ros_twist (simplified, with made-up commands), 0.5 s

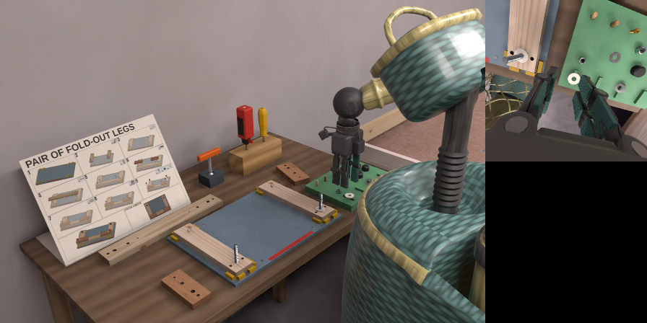R 593 -274 102, 0 1 -100, 21 -98 -1, 36. Camera -418 644 862, 77 -44 -46, -52 -85 -5

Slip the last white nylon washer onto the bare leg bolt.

twist: {linear: {x: 0.002, y: -0.026, z: -0.052}, angular: {x: 0.01, y: 0.01, z: 0.00}}
gripper: {position: 0.036}
